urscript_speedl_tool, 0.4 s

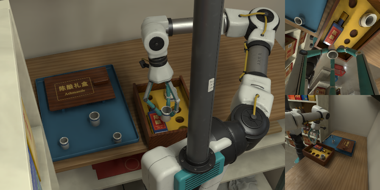R 87 1087 948, 16 97 -17, 96 -11 27, 33, tips 0 -22 199, 20 12 199, -20 12 199. Base. Camera 1223, 0 73 69, 100 0 0

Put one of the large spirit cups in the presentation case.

speedl(in_tool([-0.022, 0.095, 0.015, -0.16, 0.11, -0.68]), a=5)
rq_move(229)
set_thumb([0.000, 0.000, 0.000])
set_index([0.000, 0.000, 0.000])
set_middle([0.000, 0.000, 0.000])
set_base([0.000, 0.000, 0.000])
